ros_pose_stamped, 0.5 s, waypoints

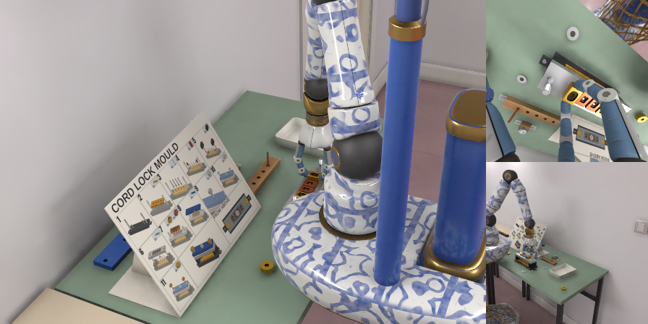R 249 -229 93, 2 1 -100, -5 100 1, 95, tips 0 -118 121, 21 10 150, -22 10 151. Base. Camera -344 1198 1209, 40 -71 -57, -89 -46 -5
pose: {position: {x: 0.2494, y: -0.2295, z: 0.0928}, orientation: {x: -0.023, y: 1.000, z: 0.007, w: 0.010}}
gripper: {position: 0.0950}
thumb: {thumb_x: 0.0000, thumb_y: -0.1183, thumb_z: 0.1210}
index: {index_x: 0.0214, index_y: 0.0102, index_z: 0.1502}
middle: {middle_x: -0.0223, middle_y: 0.0101, middle_z: 0.1507}
base: {forward: 0.0000, left: 0.0000, turn_left: 0.000}

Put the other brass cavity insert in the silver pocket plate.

pose: {position: {x: 0.2495, y: -0.2293, z: 0.0886}, orientation: {x: -0.023, y: 1.000, z: 0.007, w: 0.010}}
gripper: {position: 0.0799}
thumb: {thumb_x: 0.0000, thumb_y: -0.1190, thumb_z: 0.1214}
index: {index_x: 0.0124, index_y: 0.0087, index_z: 0.1477}
middle: {middle_x: -0.0130, middle_y: 0.0087, middle_z: 0.1482}
base: {forward: -0.0001, left: -0.0001, turn_left: 0.000}
